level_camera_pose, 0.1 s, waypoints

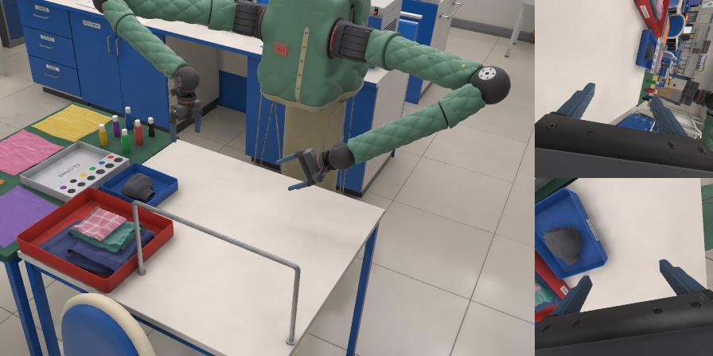R -256 1051 1837, -5 100 -8, 63 9 78, 110. L 106 1083 1636, -84 50 19, -44 -85 29, 90. Base. Camera 1242, 2 56 83, 100 -4 0
R436763709495600492563509578110 L527771659416550519456415529090 B500500500

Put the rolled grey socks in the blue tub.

done
